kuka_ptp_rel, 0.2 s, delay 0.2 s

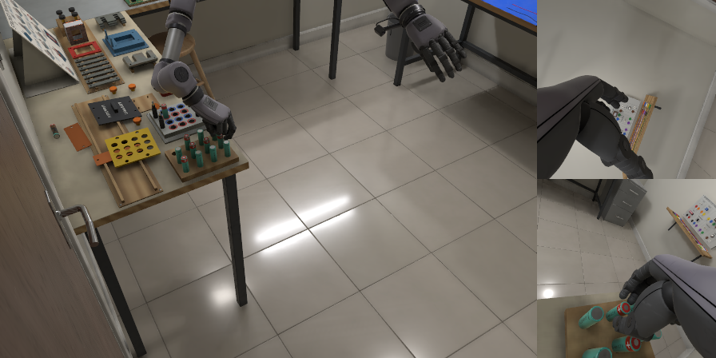R joints 5 17 52 -119 66 68, 372 -239 869, 0 0 -100, 18 98 0, 27, tips 15 26 124, 22 68 125, 5 68 126, -11 40 66, -27 38 60. L joints -10 20 122 159 56 -169, 481 332 1139, 34 53 -78, -92 2 -39, 96, tips 15 12 123, 26 -105 124, 5 -106 125, -16 -106 122, -40 -102 103. Torso joints 719. Base. Camera 1537 -61 1778, -73 -2 -69, -1 100 -2

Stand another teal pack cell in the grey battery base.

R: GRIP(24.8)
R: SET_thumb({thumb_x -0.1, thumb_y 1.2, thumb_z 0.0})
R: SET_middle({middle_x 0.0, middle_y -1.6, middle_z 0.0})
